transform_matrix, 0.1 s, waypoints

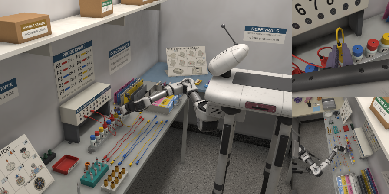R 887 -88 988, 88 -21 -43, -23 -97 0, 11. Base. Camera 18 1495 1934, 34 -84 -43, -93 -38 0
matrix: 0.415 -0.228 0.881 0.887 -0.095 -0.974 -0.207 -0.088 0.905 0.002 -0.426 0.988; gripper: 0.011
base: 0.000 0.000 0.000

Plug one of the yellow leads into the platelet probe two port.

matrix: 0.414 -0.228 0.881 0.887 -0.096 -0.974 -0.207 -0.085 0.905 0.001 -0.425 0.985; gripper: 0.000
